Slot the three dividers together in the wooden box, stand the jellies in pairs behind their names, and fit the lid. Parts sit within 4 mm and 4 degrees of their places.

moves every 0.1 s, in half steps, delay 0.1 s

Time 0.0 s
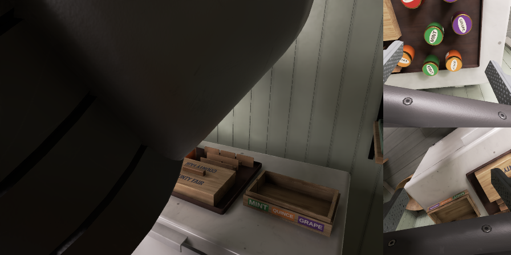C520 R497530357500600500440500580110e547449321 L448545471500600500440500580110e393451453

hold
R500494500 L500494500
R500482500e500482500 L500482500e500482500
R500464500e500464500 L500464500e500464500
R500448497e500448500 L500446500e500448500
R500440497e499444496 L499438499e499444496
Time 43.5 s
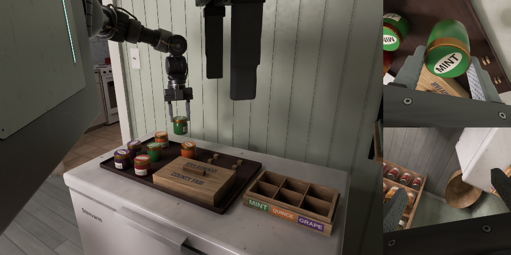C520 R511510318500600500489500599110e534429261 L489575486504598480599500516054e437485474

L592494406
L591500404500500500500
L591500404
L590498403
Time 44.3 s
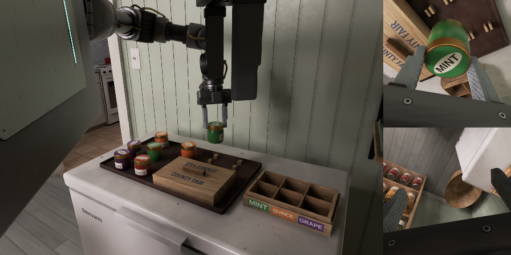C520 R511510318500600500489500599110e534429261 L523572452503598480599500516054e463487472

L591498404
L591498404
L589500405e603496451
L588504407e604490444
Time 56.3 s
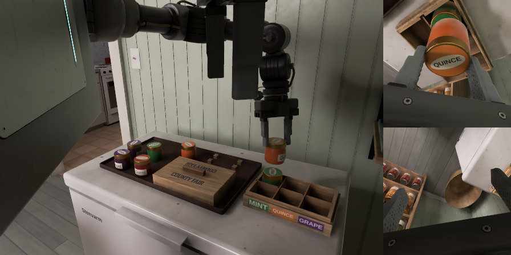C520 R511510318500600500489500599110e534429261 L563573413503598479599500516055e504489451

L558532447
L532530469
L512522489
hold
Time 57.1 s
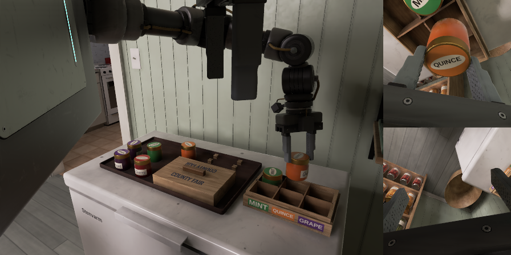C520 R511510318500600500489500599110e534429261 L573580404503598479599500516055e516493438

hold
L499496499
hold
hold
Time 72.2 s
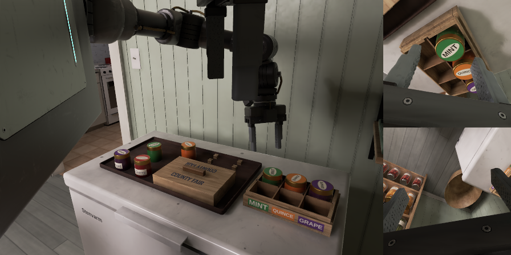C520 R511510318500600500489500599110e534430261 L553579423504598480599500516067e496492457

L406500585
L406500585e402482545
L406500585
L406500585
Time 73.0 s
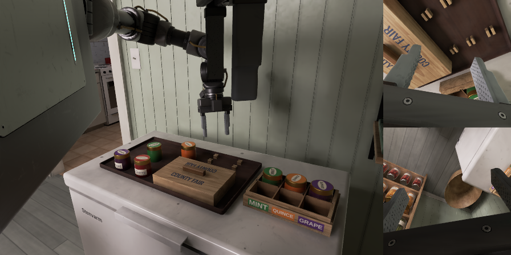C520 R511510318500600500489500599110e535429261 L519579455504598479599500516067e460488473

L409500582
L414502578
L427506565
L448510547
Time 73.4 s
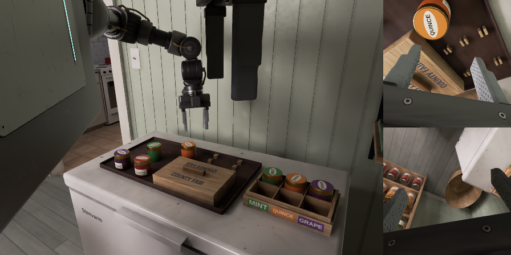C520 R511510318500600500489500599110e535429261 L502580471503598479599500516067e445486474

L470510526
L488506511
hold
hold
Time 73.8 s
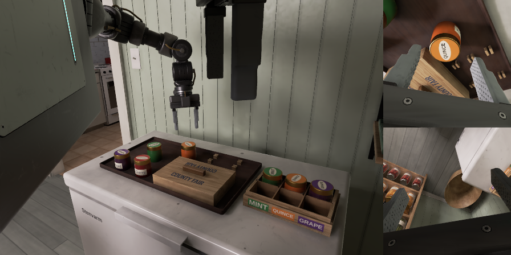C520 R511510318500600500489500599110e535429261 L494581477503598479599500516067e440486474

hold
L503506480
L506516463
L508538453
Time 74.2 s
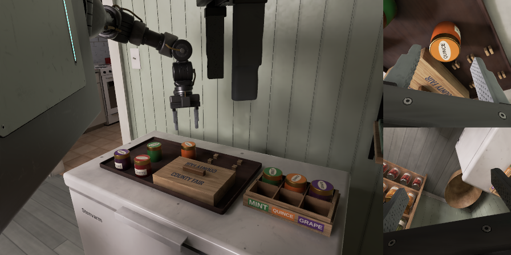C520 R511510318500600500489500599110e535429262 L495581477503598480599500516067e440486475

L506554461
L503562475
L502556490
L499546499
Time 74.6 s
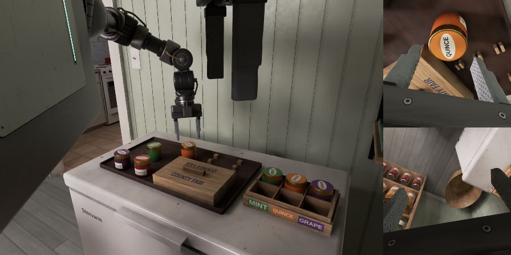C520 R511510318500600500489500599110e535429262 L496590469503598480599500516067e443488474

L499536499
L497520500
L500508500
hold
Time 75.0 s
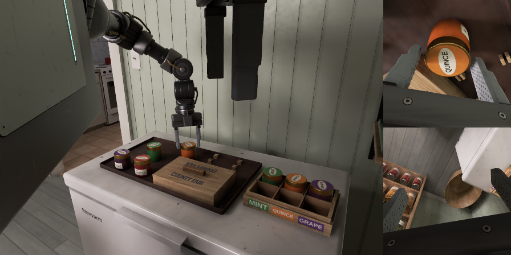C520 R511510318500600500489500599110e535429262 L496598469503598479599500516067e446490474

L500500500500500500460
L500500500500500500460
L500500500500500500460
L500498500500500500460
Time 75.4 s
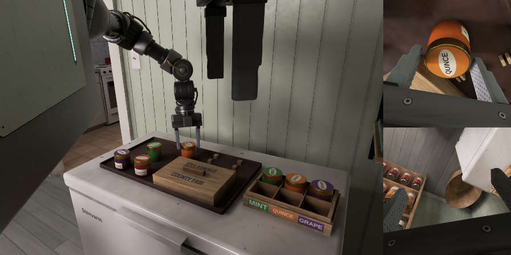C520 R511510318500600500489500599110e535429262 L496598469503598479599500516058e446490474

L499498499500500500490
L500498500500500500490
L501498499500500500490
hold
hold
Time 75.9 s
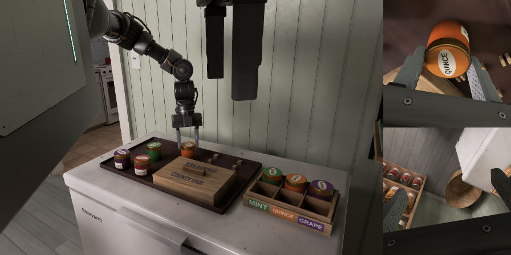C520 R511510318500600500489500599110e535429262 L496598469503598479599500516055e446490474

L499498499
hold
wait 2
L500474500
L501446499
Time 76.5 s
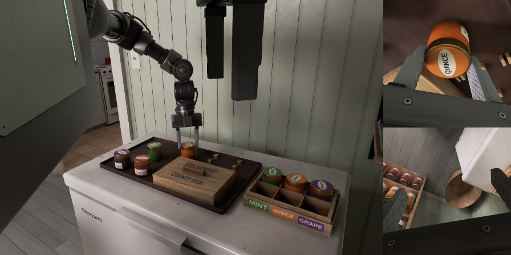C520 R511510318500600500489500599110e535429262 L496598469503598479599500516055e446490474

L503410497
L507394490
L526396469
L546412444
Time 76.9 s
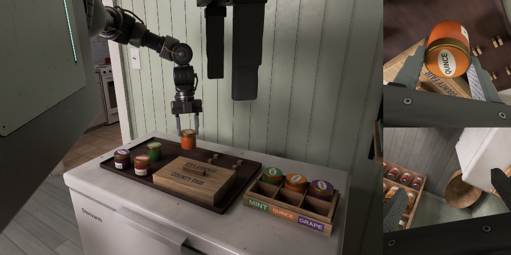C520 R511510318500600500489500599110e535429262 L496582468503598480599500516055e441486474

L567446422
L579474410
L584494403e588506496
L584498403e596504490
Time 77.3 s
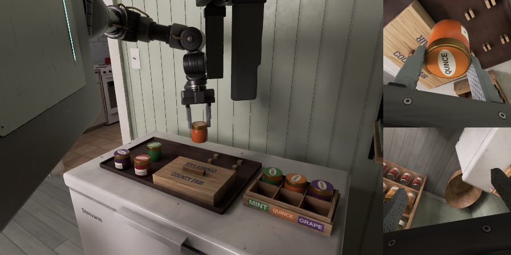C520 R511510318500600500489500599110e535429262 L509573454503598480599500516055e447486474

L582498404
L582498401
L583498398
L582498401
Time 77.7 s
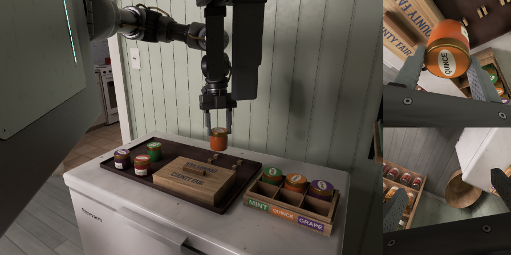C520 R511510318500600500489500599110e534430261 L524573436503598480599500516055e465487472

L584498403
L582498404e608504451
L581498403e607502444
L581498403
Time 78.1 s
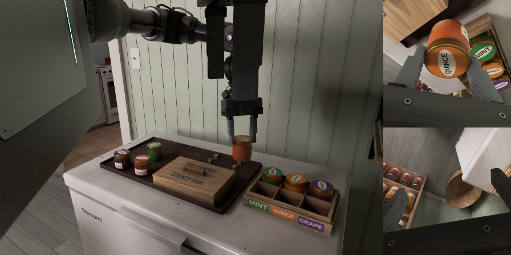C520 R511510318500600500489500599110e534430261 L539573418503598479599500516055e485489464

L581500403
L582506404
L578516408
L569524419
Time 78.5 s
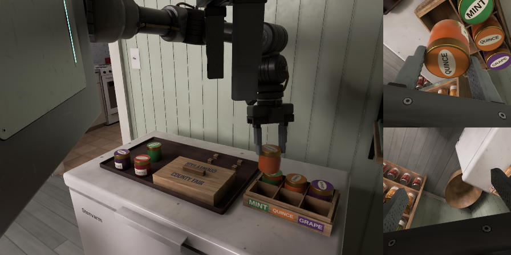C520 R511510318500600500489500599110e534430261 L555573400503598479599501516055e504490451

L548530443
L526530469
L509522489
hold
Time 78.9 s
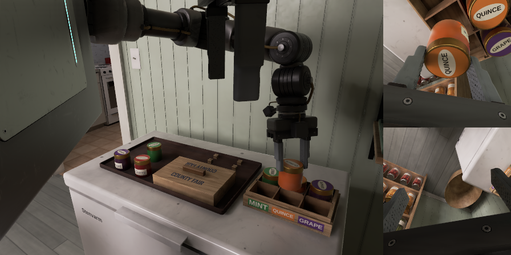C520 R511510318500600500489500599110e534430261 L563579390503598479599500516055e514494440

hold
hold
L499498499
L499510499
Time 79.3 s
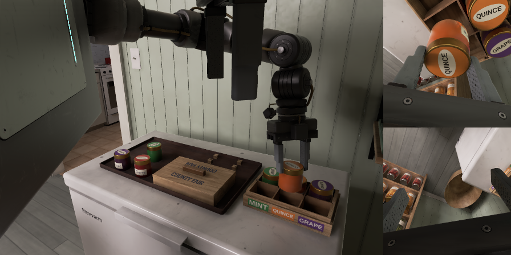C520 R511510318500600500489500599110e534430261 L563580390503598479599500516055e515495440

L499530499
L497548500
L500552500e504522490
L500552500
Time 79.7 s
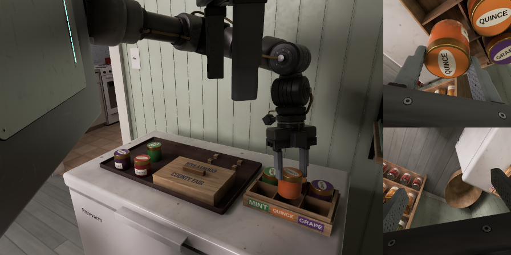C520 R511510318500600500489500599110e534430261 L563586390503598479599500516055e515498439

L500552500
L499548499
L500538500
L500524500
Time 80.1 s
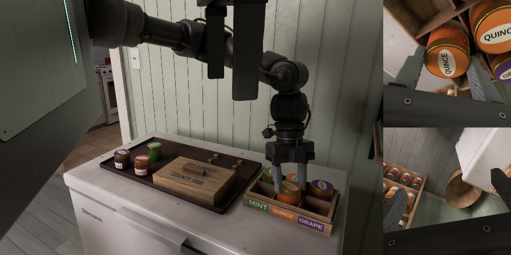C520 R511510318500600500489500599110e534430261 L563596390503598479599500516055e515503437

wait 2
L499500499
hold
L499502499500500500512
hold
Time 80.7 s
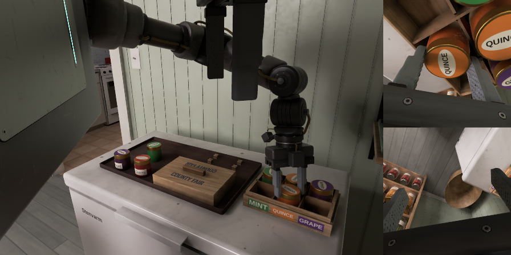C520 R511510318500600500489500599110e534430261 L563598390503598479599500516055e515504436

hold
hold
L500494500
L500470500
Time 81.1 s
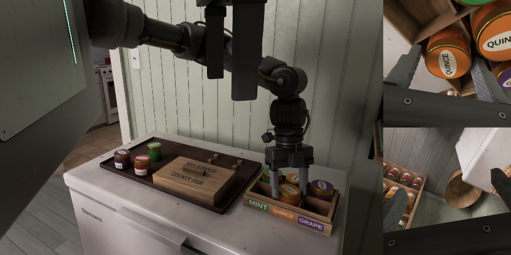C520 R511510318500600500489500599110e534430261 L563598390503598479599500516067e515505436

L497442503
L486416514
L467408529500500500503
L441426551
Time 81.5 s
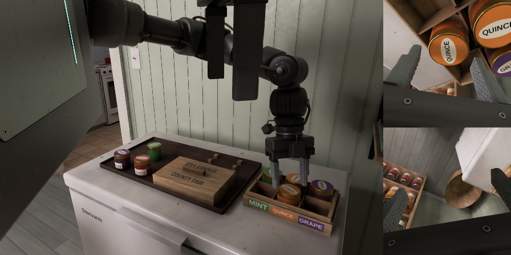C520 R511510318500600500489500599110e534430261 L562589390503598479599500516067e514500439

L421458568
L407484582
L405496583e408486575
L404500582
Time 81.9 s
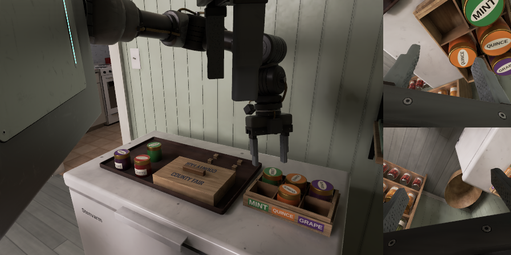C520 R511510318500600500489500599110e534430261 L550579402504598479599500516070e502494453

L405500580
L404500582
L404500582
L407500582
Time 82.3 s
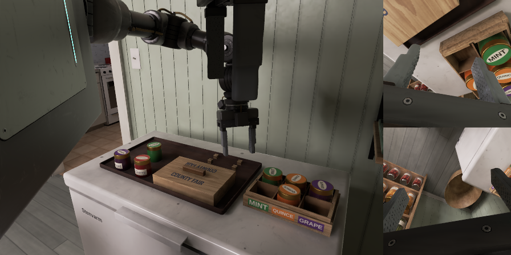C520 R511510318500600500489500599110e534430261 L532579417504598479599500516070e482492465

L405500583
L407500582
L404500582
L404500582
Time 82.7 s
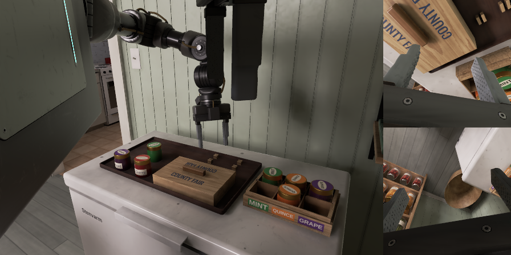C520 R511510318500600500489500599110e534430261 L514579433504598479599500516070e461490472

L405500580
L405500583
L405500583
L407498582
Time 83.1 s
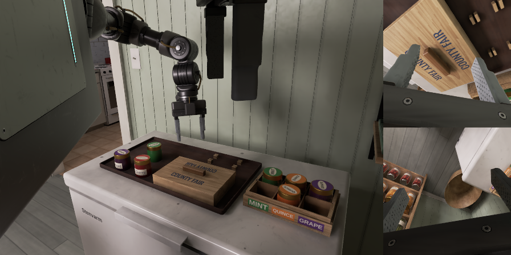C520 R511510318500600500489500599110e534430261 L496579448503598479599500516070e440486475

L407500582e413484487
L407500582e418486487
L408502580e427490484
L411502578
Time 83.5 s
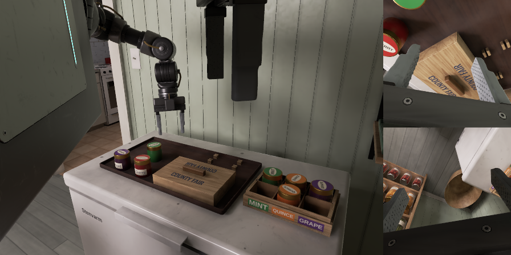C520 R511510318500600500489500599110e534430261 L479579464503598479599500516070e423483473

L417506572
L437508555
L458510535
L480508517
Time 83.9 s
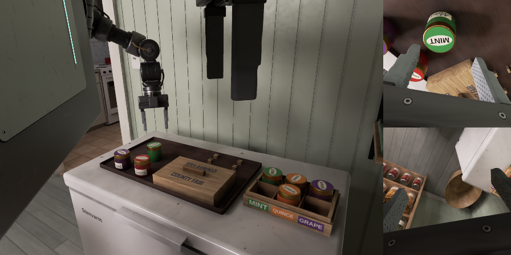C520 R511510318500600500489500599110e534430261 L464580477503598479599500516070e413480470

hold
hold
hold
hold
L503506480
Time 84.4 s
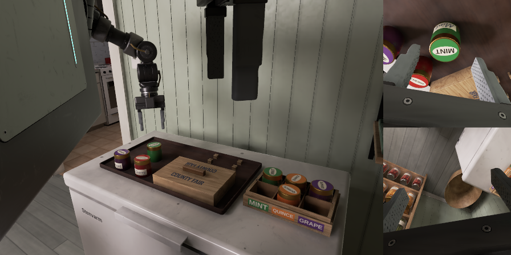C520 R511510318500600500489500599110e534430261 L461581479503598479599500516070e413480470

L506516463
L507536455
L506554461
L503562475
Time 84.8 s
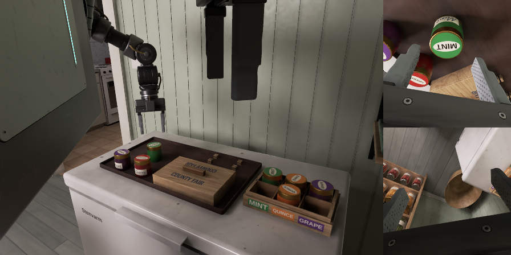C520 R511510318500600500489500599110e534430261 L462584474503598479599500516070e413480470

L502556490
L500544500
L499534501
L499520499
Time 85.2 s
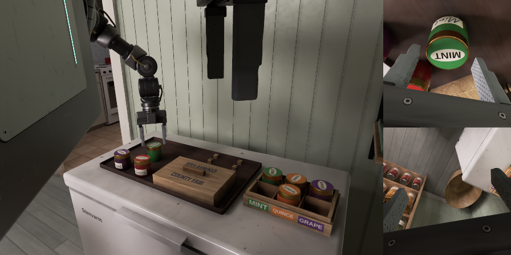C520 R511510318500600500489500599110e534430261 L462595471503598479599500516070e419483472

L499508499
hold
L500500500500500500460
L500500500500500500460
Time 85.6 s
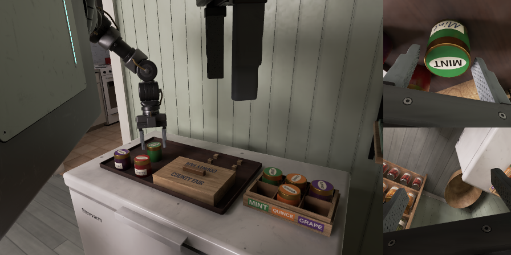C520 R511510318500600500489500599110e534430261 L462598471503598479599500516070e420483472

L500500500500500500460
L500498500500500500460
L500498500500500500490
L500498500500500500490
L500498500500500500490
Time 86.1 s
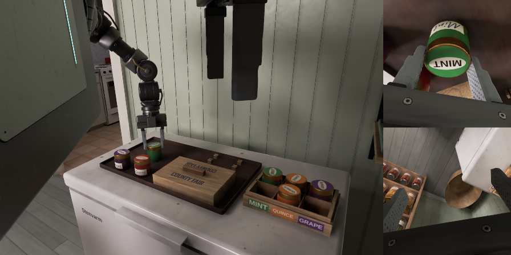C520 R511510318500600500489500599110e534430261 L462598471503598479599500516055e420483472

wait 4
L501474499
L501448499e465492492
L503414497
L506396492
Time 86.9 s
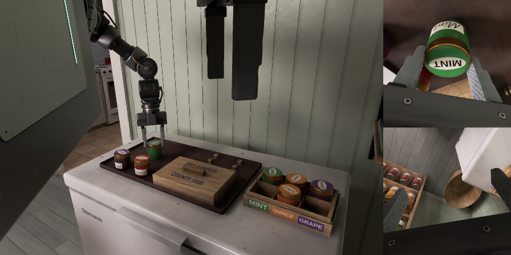C520 R511510318500600500489500599110e534430261 L463594471503598479599500516055e418482471

L526394475
L550410457
L576446438
L592474428
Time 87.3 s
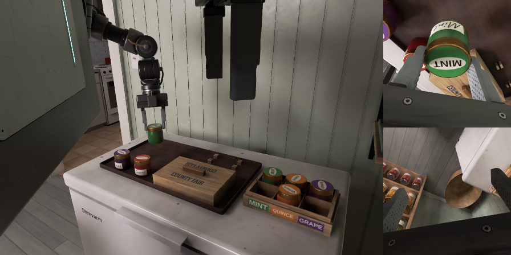C520 R511510318500600500489500599110e534430261 L466576467503598480599500516055e411480469

L599494421
L596498421
L595500420
L596498418
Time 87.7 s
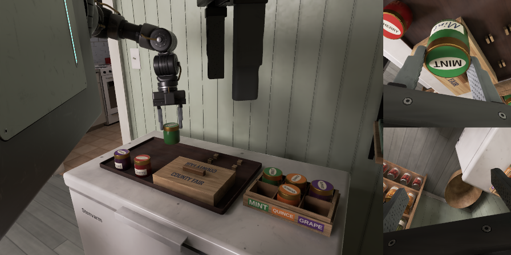C520 R511510318500600500489500599110e534430261 L484573454503598480599500516055e425482473

L598498420
L598498420
L598498423e620516492
L596498421e619510485
